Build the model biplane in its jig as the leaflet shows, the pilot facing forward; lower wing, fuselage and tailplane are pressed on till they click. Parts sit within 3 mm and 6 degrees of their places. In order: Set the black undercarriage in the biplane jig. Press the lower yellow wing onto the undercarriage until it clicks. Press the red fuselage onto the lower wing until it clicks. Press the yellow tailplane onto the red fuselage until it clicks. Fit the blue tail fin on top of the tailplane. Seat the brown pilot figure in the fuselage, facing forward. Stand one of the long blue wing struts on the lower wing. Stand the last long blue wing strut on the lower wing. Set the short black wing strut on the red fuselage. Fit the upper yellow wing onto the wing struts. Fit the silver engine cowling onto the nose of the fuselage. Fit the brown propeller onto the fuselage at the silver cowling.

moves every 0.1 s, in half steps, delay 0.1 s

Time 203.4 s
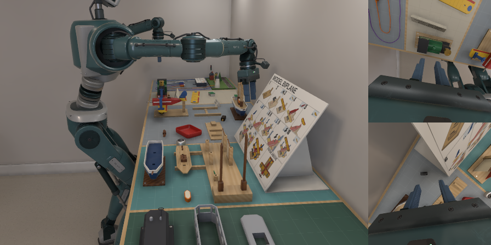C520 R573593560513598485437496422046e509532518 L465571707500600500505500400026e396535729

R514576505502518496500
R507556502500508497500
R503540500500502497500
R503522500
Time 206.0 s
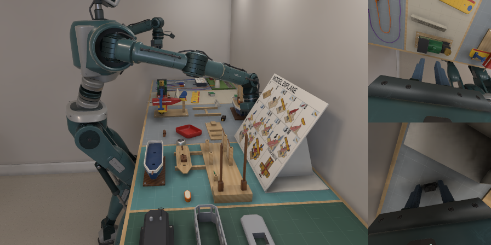C520 R579625562516598485427501432043e511547529 L465571707500600500505500400026e396535729

hold
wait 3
R502498499
R502498499500500500493
R500498500
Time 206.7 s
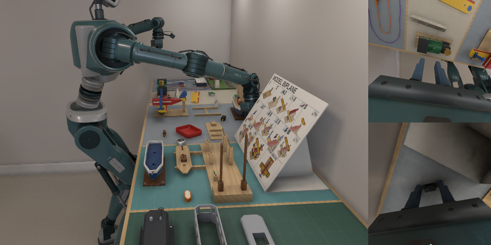C520 R579625562515598485427501432042e511547529 L465571707500600500505500400026e396535729

R500498500500500500493
hold
R500500500500500500493
hold
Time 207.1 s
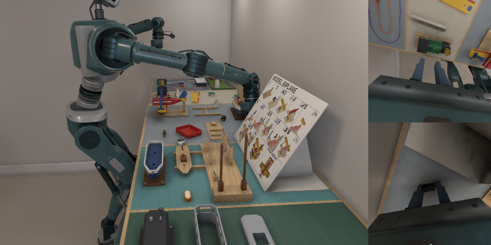C520 R579625562515598485427501432032e511547529 L465571707500600500505500400026e396535729

R500500500500500500493
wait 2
R500486500
R498470501
R489444506501494502500
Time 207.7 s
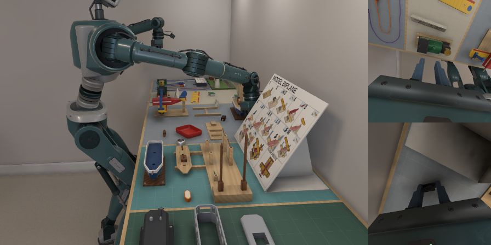C520 R579623562515598485427501432032e511547528 L465571707500600500505500400026e396535729

R477424513501486504500
R458418524500474507500
R442426536500462507500
R428440545500452510500
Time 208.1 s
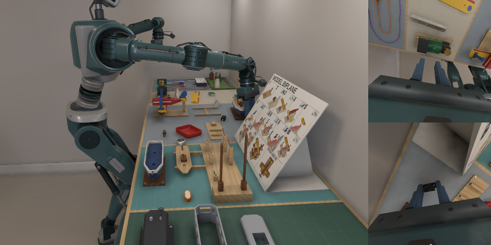C520 R570605567515598488441499419032e510538520 L465571707500600500505500400026e396535729

R418452547501446512500
R415462550503444510500
R412470552503444510500
R410476553502442509500
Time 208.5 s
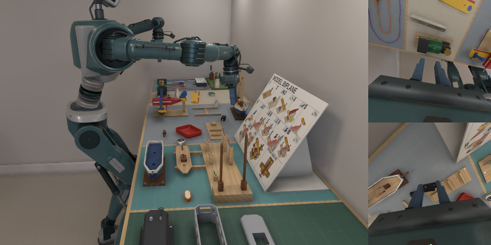C520 R554597576512599493473497404032e508535515 L465571707500600500505500400026e396535729

R410480556503440508500
R410484556505440506500e503492508
R411488555505440506500e506490511
R410490553505440506500
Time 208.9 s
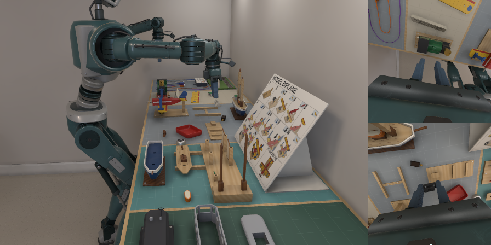C520 R532592590509600501524499403032e509532515 L465571707500600500505500400026e396535729

R408492555505440504500
R408494555505440504500
R408498555507440502500
R410500556507440500500
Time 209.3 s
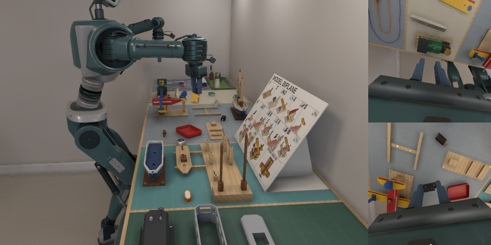C520 R512591602505600507564502423032e511533521 L465571707500600500505500400026e396535729

R411500555507440500500e513498550
R411502555507440500500
R411506555508440497500
R411510555509442496500
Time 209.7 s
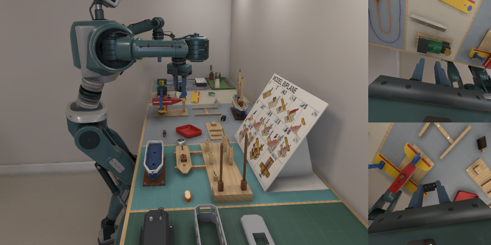C520 R494591612502599513589504455032e513533530 L465571707500600500505500400026e396535729

R413512554509444496500
R424516548508448497500
R435518540508456497500
R457520526506472498500
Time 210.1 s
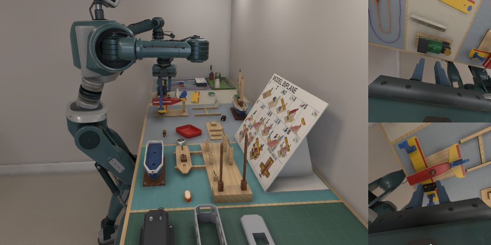C520 R474595624499598520600501498032e514537548 L465571707500600500505500400026e396535729

R477518513503486498500
R492510506
R498502501500498500500
R500500500
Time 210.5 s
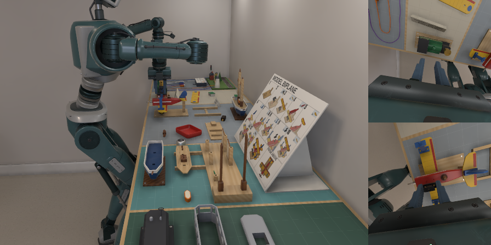C520 R471597626499598521600500505032e513539551 L465571707500600500505500400026e396535729

hold
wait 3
R502508503
R503516508502500499500
R502516509503500498500
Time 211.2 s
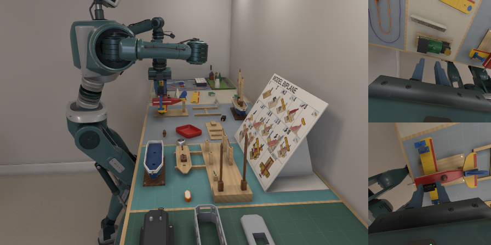C520 R471599627499598521600500505032e513539551 L465571707500600500505500400026e396535729

R500512507
R501508504
hold
hold
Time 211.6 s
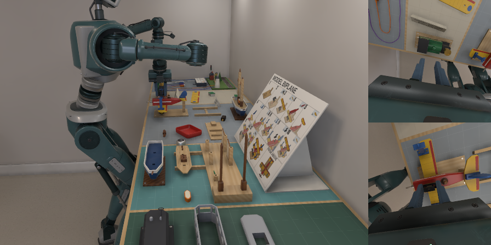C520 R471601628500597522600499505032e513541552 L465571707500600500505500400026e396535729

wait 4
R500500500502500499500
R499500498503500500500
hold
R499504498
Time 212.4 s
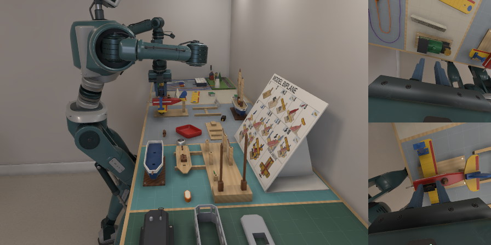C520 R471601628500597523600499505032e513541551 L465571707500600500505500400026e396535729

R500508500
R500508500
R500506500
R500508500
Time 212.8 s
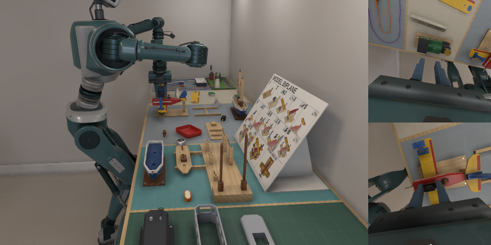C520 R471602628500597523600499505032e513542551 L465571707500600500505500400026e396535729

R500508500
R500508500e502494499
R500506500e502494499
hold
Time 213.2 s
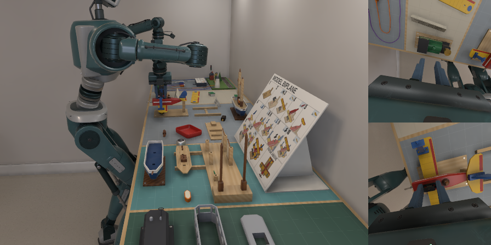C520 R471604628500597524600499506032e513542551 L465571707500600500505500400026e396535729

hold
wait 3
R500502500500500500510
R500502500500500500509
R500502500
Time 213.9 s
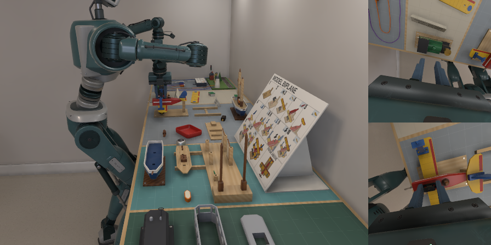C520 R471604628500597524600499506034e513542551 L465571707500600500505500400026e396535729

hold
hold
hold
R500486500 L509508498500508500534
R500468500 L520518500500518500500
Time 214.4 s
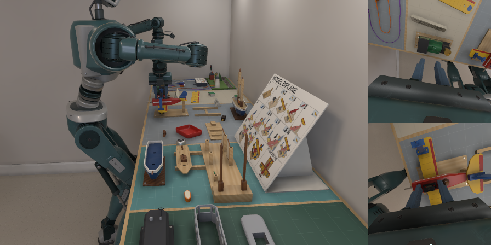C520 R471604628500597524600499506041e513542551 L465571707500600500505500400026e396535729

R502448499 L537534499500534500500
R504436495 L550548500500548500500
R513442478497498500500 L560558497500556500500
R526452455496498501500 L565560496500560500500
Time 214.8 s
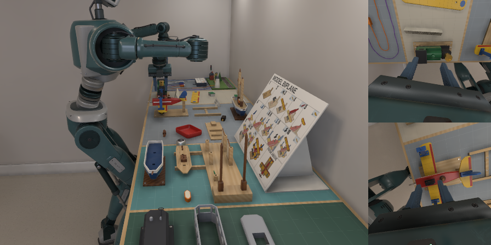C520 R472591625500597523600499506041e514534549 L476581707500600500471500404060e406539729

R540462434496500501500 L568560496500562500500
R551468418493500500500 L568562496502564499500
R553472412493500500500 L566562498502564499500
R553476412493500500500 L566562498500562500500
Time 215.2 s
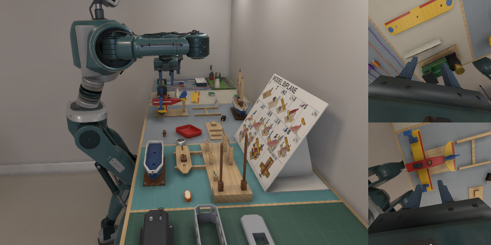C520 R481584611499598519600499506041e513531534 L488593707500600500434500425060e416543726

R553478412493500500500e468484399 L566560498500562500500e557518476
R555480410491500502500e462484403 L568562496502564499500e559516472
R553482412491500502500 L568560496502562499500
R553484412492500499500 L566560498500560500500
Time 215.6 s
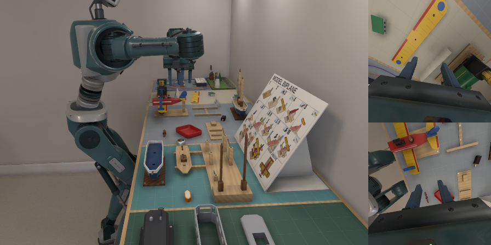C520 R495579589499599513600500506041e504528506 L505609706499600500405499468060e432549719

R555484410492500499500 L559552498499556498500
R555482410493500500500 L549544498500548497500
R553484412493500500500 L534530499502532499500
R556484412493500500500 L520518500502520499500
